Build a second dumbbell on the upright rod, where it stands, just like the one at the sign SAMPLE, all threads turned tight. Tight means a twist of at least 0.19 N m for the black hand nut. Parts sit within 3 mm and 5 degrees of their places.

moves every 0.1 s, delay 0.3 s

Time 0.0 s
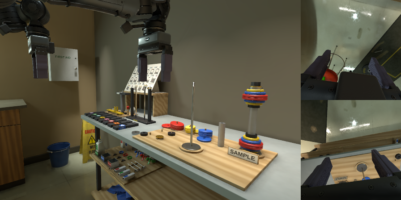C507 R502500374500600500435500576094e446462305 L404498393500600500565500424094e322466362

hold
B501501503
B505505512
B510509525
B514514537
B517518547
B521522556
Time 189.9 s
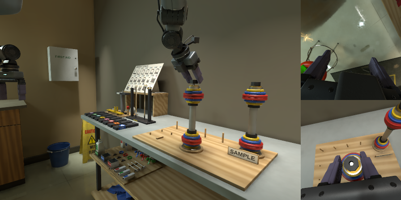C507 R547499426552573545565501424044e503400335 L335524444500600500599500485094e293491367

R500501499489500513500
R500501499488500513500
R499501499488500513500
R499501499489500513500
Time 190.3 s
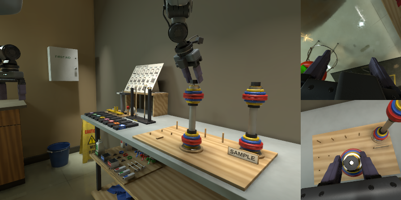C507 R547500425539585534565500424044e505401338 L335524444500600500599500485094e293491367

R499502499489500513500
R499502499489500513500
R498502499489500512500
R498501499490500511500
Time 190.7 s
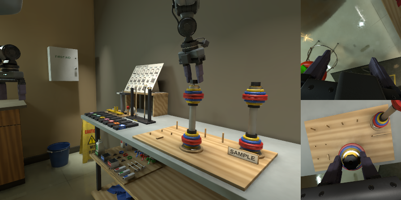C507 R547500425521596518565500424044e508404347 L335524444500600500599500485094e293491367

R497501498492500509500
R498501498495500506500
hold
R500500500499500500500
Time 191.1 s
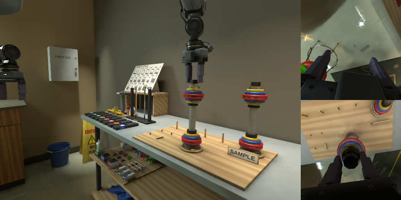C507 R546501425503600504565501424044e511410359 L335524444500600500599500485094e293491367

hold
R500500501500500500460
R500500500500500500460
R500500500500500500460
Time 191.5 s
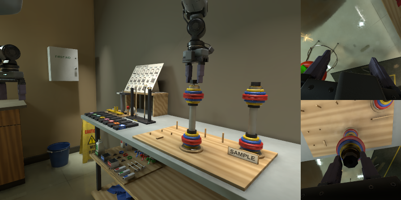C507 R545501424500600500565500424044e511411364 L335524444500600500599500485094e293491367

hold
R500500500500500500463
hold
hold
hold
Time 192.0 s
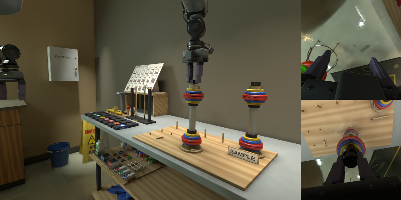C507 R545501424500600500565500424031e511411364 L335524444500600500599500485094e293491367

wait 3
R500500500500522500500
R500500500500544500500
R500500500500551500500
R500500500500551500500
R500500500500552500500
R500500500500552500500
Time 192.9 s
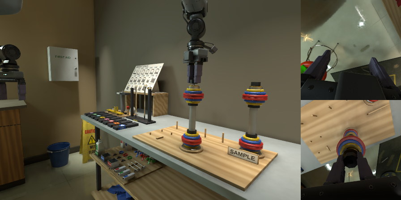C507 R545501424500600500537500407031e511411364 L335524444500600500599500485094e293491367

R500500500500551500500
R500500500499551500500
R500500500499551500500
R500500500500551500500
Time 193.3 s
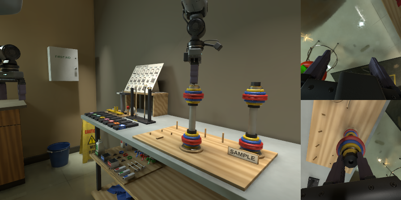C507 R545501424500600500460500408031e511411363 L335524444500600500599500485094e293491367

R500500501500552500500
R500500501499552500500
R501500501500551500500
R501500501500551500500
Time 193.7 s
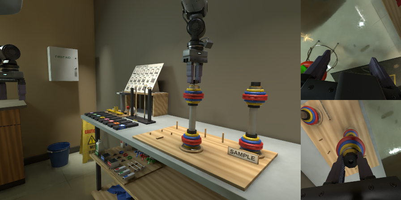C507 R545501424500600500407500463031e511411363 L335524444500600500599500485094e293491367

R501500501500552500500
R501500501500552500500
R501500501500551500500
R501500501500551500500
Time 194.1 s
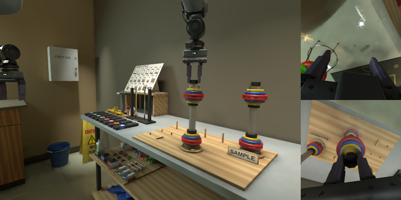C507 R545501424500600500409500541031e511411364 L335524444500600500599500485094e293491367

R501500501500552500500
R501500500500548500512
R501500500500529500500
R501500500500510500500
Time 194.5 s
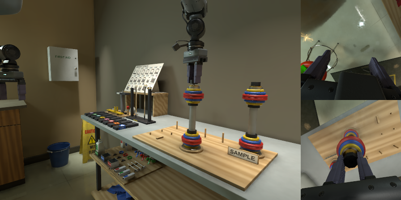C507 R545501424500600500465500593031e511411364 L335524444500600500599500485094e293491367

hold
hold
hold
R500500500500496500500
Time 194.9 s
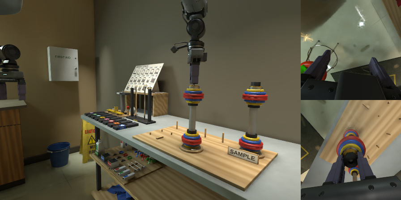C507 R545501424500600500510500599039e511411364 L335524444500600500599500485094e293491367

R500500500500478500500
R500500500500459500500
R500500500501451500500
R500500500501449500500
